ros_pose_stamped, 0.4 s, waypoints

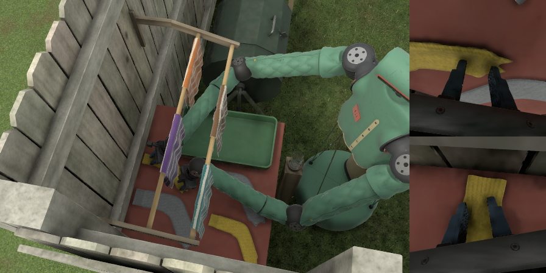R 1076 -223 17, 64 -6 -76, -10 -100 0, 28. L 962 -54 17, 50 1 -86, -3 100 -1, 33. Base. Camera 842 547 1820, -3 -41 -91, -97 24 -8
right_pose: {position: {x: 1.0762, y: -0.2232, z: 0.0174}, orientation: {x: 0.938, y: -0.046, z: 0.343, w: 0.017}}
right_gripper: {position: 0.0281}
left_pose: {position: {x: 0.9622, y: -0.0544, z: 0.0172}, orientation: {x: -0.014, y: 0.966, z: 0.001, w: 0.260}}
left_gripper: {position: 0.0325}
base: {forward: 0.0000, left: 0.0000, turn_left: 0.000}

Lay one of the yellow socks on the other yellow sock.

right_pose: {position: {x: 1.0762, y: -0.2237, z: 0.0143}, orientation: {x: 0.939, y: -0.046, z: 0.341, w: 0.018}}
right_gripper: {position: 0.0324}
left_pose: {position: {x: 0.9626, y: -0.0546, z: 0.0149}, orientation: {x: -0.014, y: 0.966, z: 0.001, w: 0.259}}
left_gripper: {position: 0.0355}
base: {forward: 0.0001, left: 0.0000, turn_left: 0.000}
